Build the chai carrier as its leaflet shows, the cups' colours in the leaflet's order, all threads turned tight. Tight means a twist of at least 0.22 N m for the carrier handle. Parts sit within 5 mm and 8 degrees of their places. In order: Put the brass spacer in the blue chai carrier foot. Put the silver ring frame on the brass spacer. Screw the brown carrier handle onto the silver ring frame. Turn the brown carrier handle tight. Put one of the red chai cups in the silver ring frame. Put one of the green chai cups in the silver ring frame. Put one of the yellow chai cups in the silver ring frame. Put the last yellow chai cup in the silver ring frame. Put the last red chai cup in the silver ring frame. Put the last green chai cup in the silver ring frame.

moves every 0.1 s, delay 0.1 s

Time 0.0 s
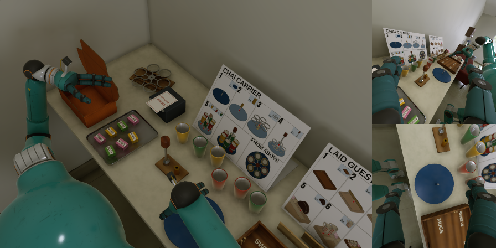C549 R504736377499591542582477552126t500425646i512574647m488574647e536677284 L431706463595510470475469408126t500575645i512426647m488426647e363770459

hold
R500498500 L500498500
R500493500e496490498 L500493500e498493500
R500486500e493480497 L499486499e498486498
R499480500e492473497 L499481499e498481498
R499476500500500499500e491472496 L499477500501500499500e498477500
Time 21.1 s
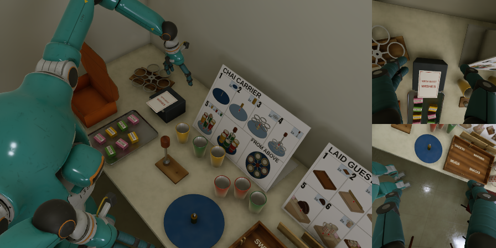C549 R470696331537591521585477453126t500425646i512574647m488574647e399635263 L494750533516599504571492430106t500563646i512439646m488439647e424649524

L466515538498495505500
L466516537498495505500
L466516537498494505500
L466519536499494505500
L468521534499494505500
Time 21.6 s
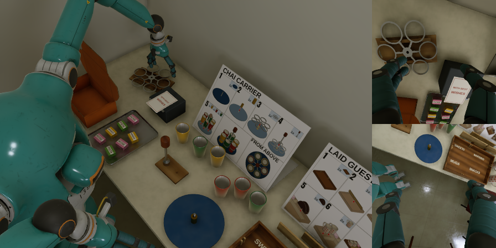C549 R470696331537591521585477453126t500425646i512574647m488574647e399635263 L477758551507600502578495437106t500563646i512439646m488439647e423649524

L473522528499495505500
L479522522499497504500
L487518513500498502500
L494513505500499501500
L499506501
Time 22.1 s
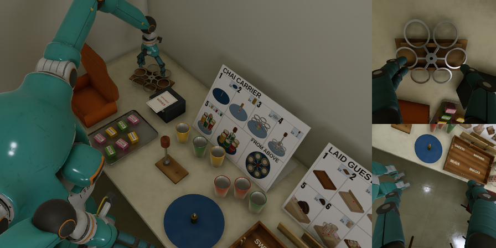C549 R470695331537591521585477453126t500425646i512574647m488574647e399635263 L465770563500600500582499443106t500563646i512439646m488439647e422660528

hold
L500500500
L500500500
L500501500t500499500i500501500
L499505501500498501500t500495501i500504501m500503501
L497511502499497501500t500499500i500501500m500501500
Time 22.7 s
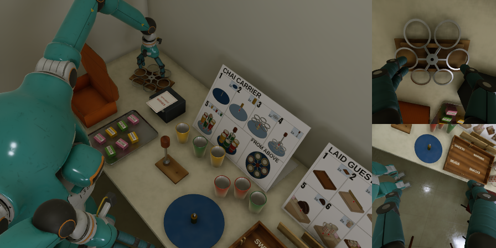C549 R470695331537591521585477453126t500425646i512574647m488574647e399635263 L465771563500600500582500443106t500562646i512439646m488439647e422661528

L497519502t500496500i500503500m500503500
L497525502t500494501i500505501m500505501
L498522501500499500500t500501500i500499500m500499500
L499515500
L500507500500500500500t500504499m500497499
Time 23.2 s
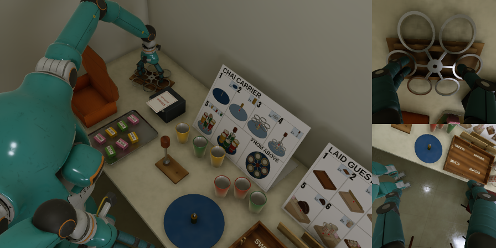C549 R470696331537591521585477453126t500425646i512574647m488574647e399635263 L463781564499600499584500445098t500558647i512443647m488443647e422670530

L500502500
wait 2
Lt500495500i500503500m500504500
L500500500t500494500i500504500m500505500
Li500504500m500505500
Li500504500m500505500
Li500504500m500505500
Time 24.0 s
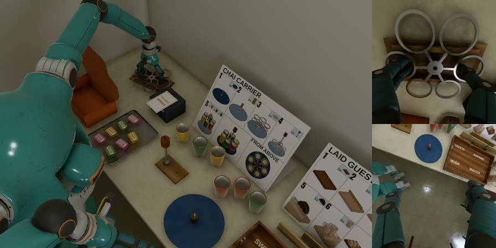C549 R470696331537591521585477453126t500425646i512574647m488574647e399635263 L463782564499600498584500445094t500555646i512444647m488445646e422672530

Lt500499500i500505500m500505500
Lt500498500i500505500m500505500
Lt500497500i500505500m500505500
Lt500496500i500505500m500505500
Li500505500m500505500
Li500502500m500503500
Lt500491500i500506500m500507500
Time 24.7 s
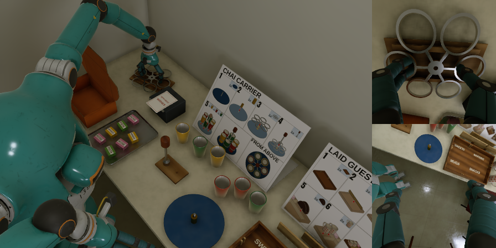C549 R470696331537591521585477453126t500425646i512574647m488574647e399635263 L463783564499600498584500445084t500553646i512451647m488453646e422672530

Lt500484500i500511500m500512500
Lt500482500i500513500m500513500
Lt500481499i500515499m500516499
L500496500t500481499
L500490500
L501483499
L502478497
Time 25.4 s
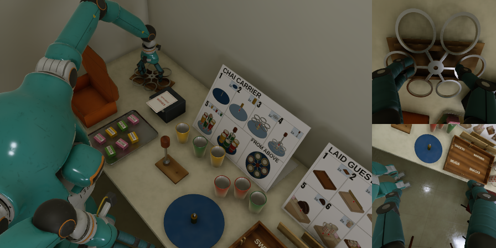C549 R470696331537591521585477453126t500425646i512574647m488574647e399635263 L463780564499600498584500445080t500551646i512453647m488454647e422670530

L505471491500501500500
L508465485
L513462477500501500500
L518463469499502500500
L522466464499503500500
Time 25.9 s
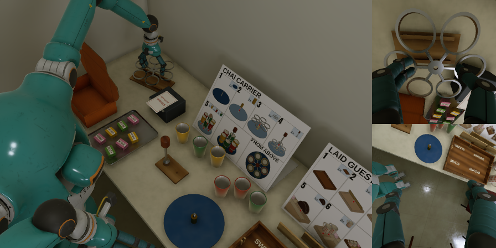C549 R470695331537591521585477453126t500425646i512574647m488574647e399635263 L468762556499600499583500444080t500551646i512453647m488454647e422654526

L523470462
L524473461500502501500
L526475460500503500500
L526477459499503500500
L526479458499502500500
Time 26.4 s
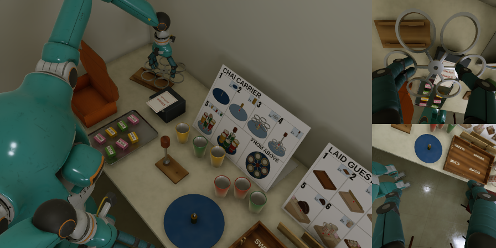C549 R470696331537591521585477453126t500425646i512574647m488574647e399635263 L483745532499600499580500439080t500551646i512453647m488454647e423643521

L527482457499502500500
L527484456499503500500
L527486456499503500500
L526488456499502500500e515559515
L525491456499502500500e525556505
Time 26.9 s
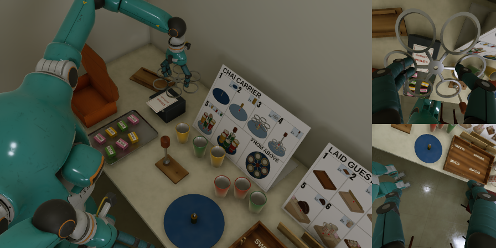C549 R470696331537591521585477453126t500425646i512574647m488574647e399635263 L498736508499600498577500436080t500551646i512453647m488454647e427663527

Re500500500 L525494453500502500500e533548497
L523498452
L522498452500502500500
L518506450
L518505450499501500500
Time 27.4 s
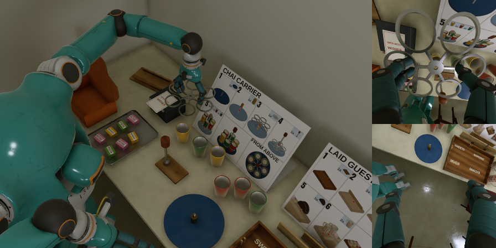C549 R469696331537591521585477453126t500425646i512574647m488574647e399635263 L510735484499600499575500433080t500551646i512453647m488454647e443681524

L515507449499501499500
L512509449
L508510449500501500500
L506511448500502500500
L503512448e527507472
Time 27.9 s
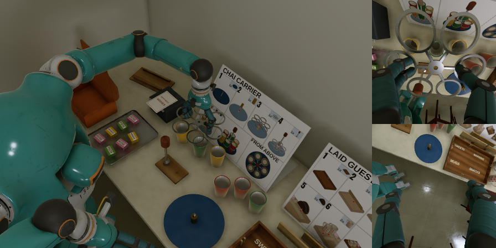C549 R470695331537591521585477453126t500425646i512574647m488574647e399635263 L517740456499600499573500432080t500551646i512453647m488454647e462693510

L501513448499501500500e525505472
L499513449
L497514449499501500500
L496513449
L496514449500501500500
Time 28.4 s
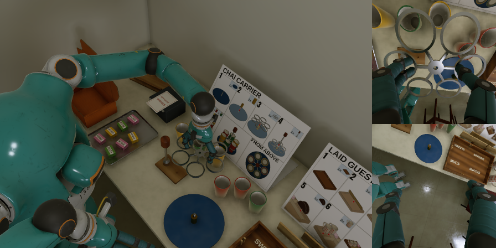C549 R470695331537591521585477453126t500425646i512574647m488574647e399635262 L516747427499600498572500430080t500551646i512453647m488454647e476699493

L496515449
L495515449499501500500
L495516450
L496517452500501500500
L496518457
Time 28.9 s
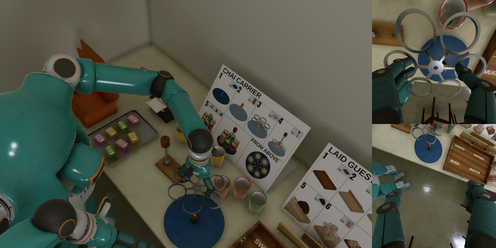C549 R470696331537591521585477453126t500425646i512574647m488574647e399635262 L514757396499600499571500429080t500551646i512453647m488454647e485707466

L497518465500501499500
L498519479
L500517490
L500515497499500500500
L500511499
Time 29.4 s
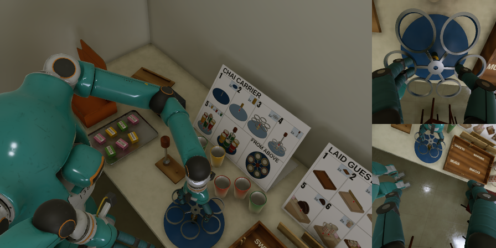C549 R470696331537591521585477453126t500425646i512574647m488574647e399635262 L513766385499600499570499428080t500551646i512453647m488454647e485710456

L500506501
hold
hold
hold
L499503500500501500500
L498506500
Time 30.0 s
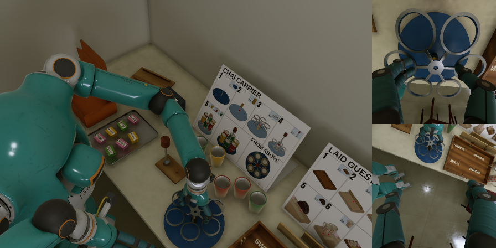C549 R470695331537591521585477453126t500425646i512574647m488574647e399635262 L513768385499600498570499428080t500551646i512453647m488454647e484711456

L498507500500501500500
L499506500
L500506500
L500505500
hold
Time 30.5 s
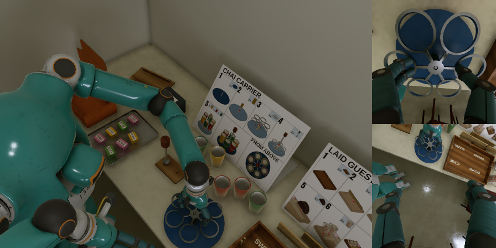C549 R470696331537591521585477453126t500425646i512574647m488574647e399635262 L512772385499600498569499427080t500551646i512453647m488454647e484713456

hold
hold
L501503500
L501506501
L500507501
L500506500
